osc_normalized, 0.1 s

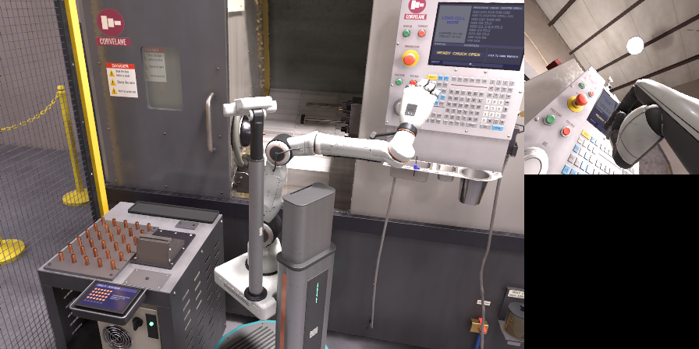R -292 -439 1563, 20 -97 14, -4 14 99, 0, tips 30 62 114, 25 67 177, 9 62 105, -14 57 94, -32 55 85. Base. Camera -1005 972 1863, 68 -61 -40, -66 -75 1

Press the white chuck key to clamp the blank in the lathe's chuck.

[-0.003, -0.012, 0.001, 0.002, 0.002, -0.006, 1.00, 0.000, 0.000, 0.000, 0.000, 0.000, 0.000, 0.000, 0.000, 0.000, 0.000, 0.000, 0.000, 0.000, 0.000, 0.000, 0.000, 0.000, 0.000]
